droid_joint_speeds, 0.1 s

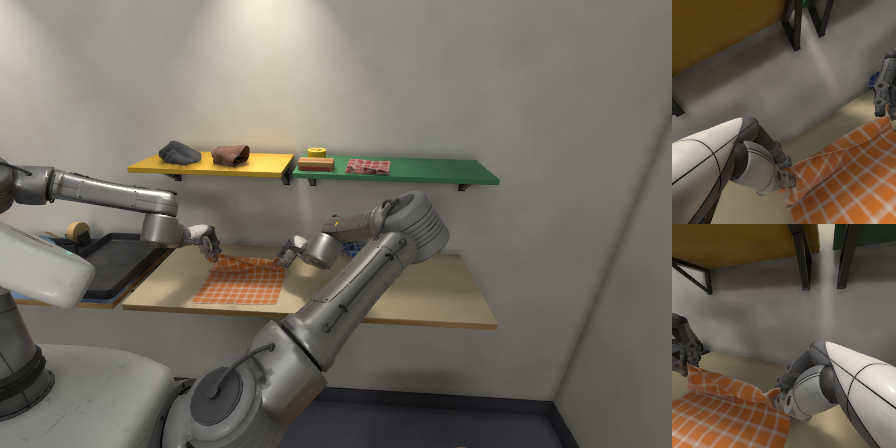R joints 108 67 -120 95 -109 -2 -95, 710 -153 66, 18 62 -76, 96 5 27, 0, tips 18 47 134, 26 59 136, 6 51 133, -11 52 132. L joints 114 50 -106 99 -124 44 -85, 708 49 80, 28 -17 -94, -95 7 -30, 0, tips 17 -43 135, 24 -55 135, 9 -57 138, -11 -51 131. Torso joints 526. Base. Camera -193 -364 622, 91 4 -42, 5 -100 2

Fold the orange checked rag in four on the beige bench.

[-0.11, 0.12, 0.21, 0.18, 0.02, 0.23, -0.08, 1.00, 0.000, 0.000, 0.000, 0.000, 0.000, 0.000, 0.000, 0.000, 0.000, 0.000, 0.000, 0.000, 0.02, 0.04, 0.06, 0.32, -0.18, 0.31, 0.36, 1.00, 0.000, 0.000, 0.000, 0.000, 0.000, 0.000, 0.000, 0.000, 0.000, 0.000, 0.000, 0.000, 0.000, 0.000, 0.000, 0.00]
